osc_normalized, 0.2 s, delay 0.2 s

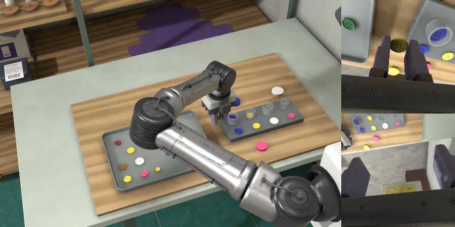R 581 -75 1285, 0 0 -100, 0 -100 0, 94. L 511 205 919, 0 0 -100, 11 -99 0, 24. Base. Camera -402 622 1949, 68 -19 -71, -32 -95 -5

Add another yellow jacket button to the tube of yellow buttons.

[0.000, 0.000, 0.000, 0.000, 0.000, 0.000, -1.00, 0.030, -0.257, -0.026, -0.004, -0.007, -0.206, 0.99, 0.000, 0.000, 0.000]
